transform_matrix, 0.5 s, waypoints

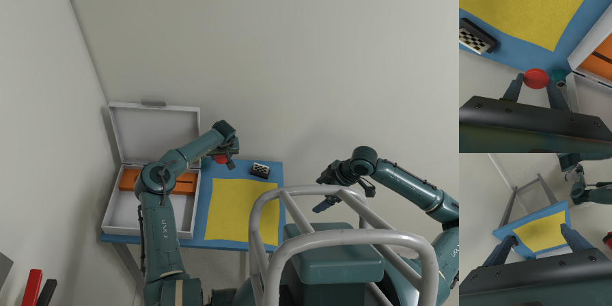R 404 -197 180, 12 30 -95, -93 37 0, 98. L 641 84 103, 30 -1 -95, 0 100 -1, 48. Base. Camera -86 160 1034, 62 -9 -78, -11 -99 3
right matrix: -0.347 -0.930 0.117 0.404 -0.881 0.366 0.301 -0.197 -0.323 0.001 -0.947 0.180; gripper: 0.098
left matrix: -0.953 0.001 0.303 0.641 -0.001 1.000 -0.006 0.084 -0.303 -0.007 -0.953 0.103; gripper: 0.048
base: 0.000 0.000 0.000

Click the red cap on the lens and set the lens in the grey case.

right matrix: -0.354 -0.893 0.279 0.449 -0.701 0.450 0.553 -0.108 -0.619 0.000 -0.786 0.225; gripper: 0.054
left matrix: -0.952 -0.070 0.298 0.585 -0.068 0.998 0.017 0.113 -0.298 -0.004 -0.954 0.203; gripper: 0.038
